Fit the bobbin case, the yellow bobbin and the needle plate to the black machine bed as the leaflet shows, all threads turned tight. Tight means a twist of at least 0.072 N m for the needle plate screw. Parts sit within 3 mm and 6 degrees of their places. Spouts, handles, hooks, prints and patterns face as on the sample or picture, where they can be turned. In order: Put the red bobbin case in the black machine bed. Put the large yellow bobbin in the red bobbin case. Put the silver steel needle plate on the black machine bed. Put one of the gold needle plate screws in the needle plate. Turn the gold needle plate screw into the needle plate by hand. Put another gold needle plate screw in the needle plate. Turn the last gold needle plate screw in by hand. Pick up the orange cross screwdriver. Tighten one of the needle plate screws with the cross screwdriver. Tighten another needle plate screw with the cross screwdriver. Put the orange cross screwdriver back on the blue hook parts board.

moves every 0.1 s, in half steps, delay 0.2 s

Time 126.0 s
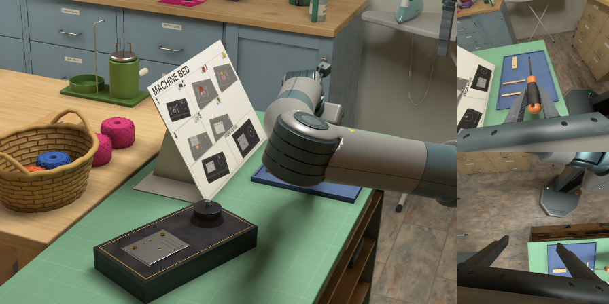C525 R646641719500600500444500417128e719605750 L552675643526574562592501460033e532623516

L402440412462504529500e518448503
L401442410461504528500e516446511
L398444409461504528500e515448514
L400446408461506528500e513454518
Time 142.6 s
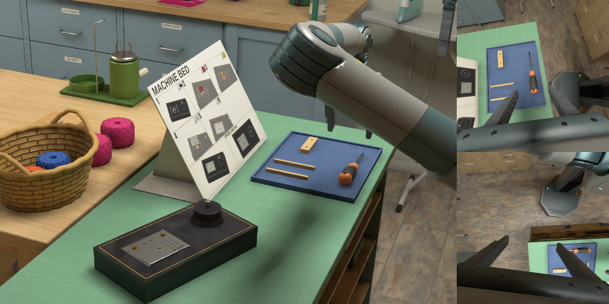C525 R646641719500600500444500417128e719605750 L574674656514593535592500461080e534598554

hold
hold
hold
hold
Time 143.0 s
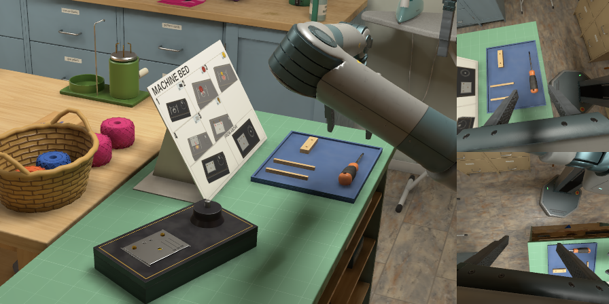C525 R646641719500600500444500417128e719605750 L574675656514593535592500461080e534598554

hold
hold
hold
hold
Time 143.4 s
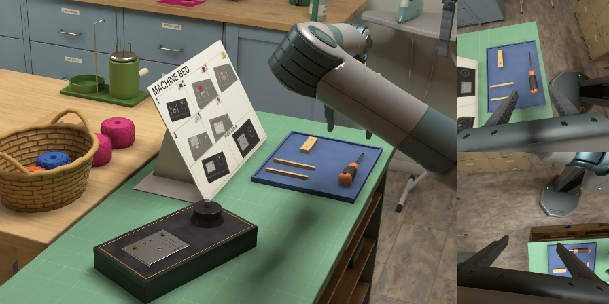C525 R646641719500600500444500417128e719605750 L574675656514593535592500461080e534598554

done
